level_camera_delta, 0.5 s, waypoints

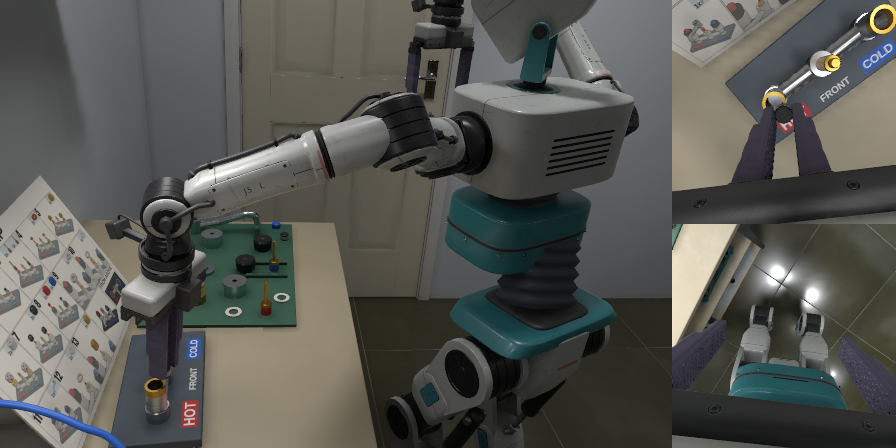R 243 323 1299, 0 100 0, 86 0 51, 128. L -216 569 661, -11 99 5, 33 -2 94, 19. Base. Camera 685, 3 45 89, 100 -6 0

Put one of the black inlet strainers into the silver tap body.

R499501500500500500500 L489503494499500500481 B500500500
